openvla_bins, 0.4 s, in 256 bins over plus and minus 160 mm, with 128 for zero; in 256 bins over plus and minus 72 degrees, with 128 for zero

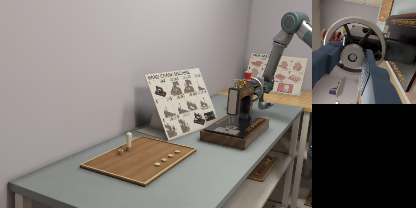R 481 -60 1892, -49 17 -85, 5 98 17, 37. Base. Camera 521, 5 -97 -23

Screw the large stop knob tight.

131 127 126 114 133 105 92 128 128 128
